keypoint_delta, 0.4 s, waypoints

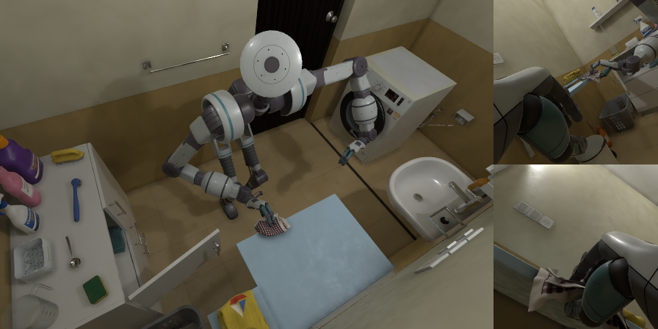R 209 1263 512, 49 22 -84, 11 -98 -19, 24, tips 22 37 153, 30 81 155, 5 82 155. L 703 1289 951, -44 76 -48, 50 65 58, 24, tips 21 -36 153, 30 -80 154, 6 -81 154. Base. Camera 2055, 5 82 57, 100 -6 0

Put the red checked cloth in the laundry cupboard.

R500492502502478495496525504t502526492i499481494m501488496 L500500500t500500500i500499500 B500500500
